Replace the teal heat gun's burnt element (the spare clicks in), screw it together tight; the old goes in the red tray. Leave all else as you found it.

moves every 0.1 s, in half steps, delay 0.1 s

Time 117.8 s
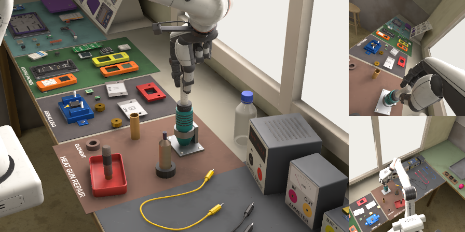C531 R505664559500600500477500597013t521547676i534582678m509580678r486562579l468560572e418576519

R496482498t500491500i500510499m501513500r500498505l501498505
R497460497t500487500i500516499m500520499l500499505
R499436499t501485500i500517500m500518500r500497509l500498506
R493428501t501492500i500510500m500509500r500499506l502496505
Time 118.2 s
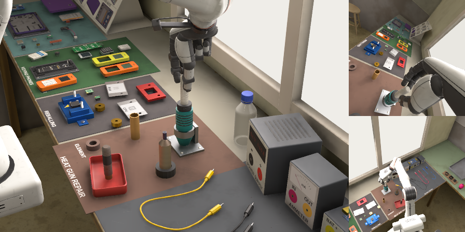C531 R505661558500600500477500597033t521539676i534592678m509593677r486560583l469558575e417576519

R476446506r500501505l502497505
R457480510r500500503l501498504
R443524515r500500503
R439558517l500500502
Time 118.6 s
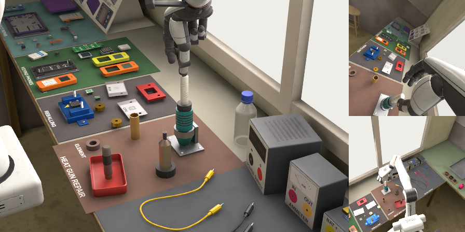C531 R501650560501600500477500597051t521530676i534602678m509602677r486559590l470555582e411573519

R439574517r500499502l501501502
R437574518
R437572518r500499501
R439572517r500499501
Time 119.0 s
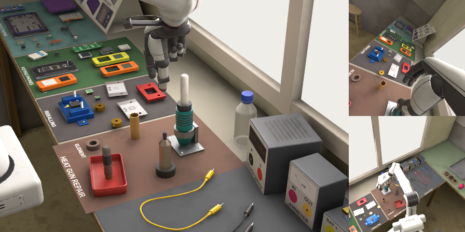C531 R487665564500600500477500597051t522530676i534602678m509602677r486558593l470555584e402571519

R439572517
R443568515
R459558511
R477542505
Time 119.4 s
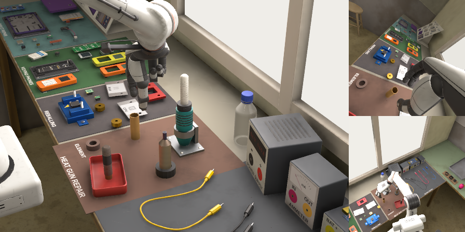C531 R474681568500600499477501597051t522530676i534602678m509602677r486557594l470556585e397569519

R490520501
R496506498
hold
R499498499
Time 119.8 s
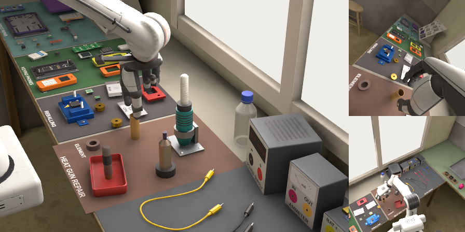C531 R471687568500600500477500597051t522530676i534602678m509602677r486557594l470556585e397569519

R500500500t500502500i500499500m500498500
R499512499t500504500i500497500m500496500
R499524499
R497532497t500503500i500497500m500496500
